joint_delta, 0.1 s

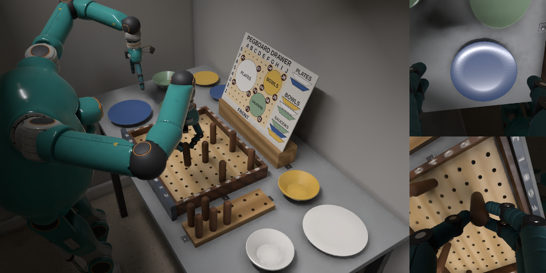R joints 86 65 -59 108 -83 99 74, 434 -206 183, -1 -2 -100, -98 21 0, 15, tips 0 -16 145, 12 17 146, -12 14 146. L joints 94 91 -80 121 -77 83 -41, 374 316 166, 0 0 -100, 0 -100 0, 126, tips 0 75 145, 12 -74 147, -12 -74 147. Torso joints 481. Base. Camera 199 -1130 974, 24 74 -62, 95 -32 -2

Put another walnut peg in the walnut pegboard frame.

R519416483447476498465486t500515494i500487495m500490496 B500500500
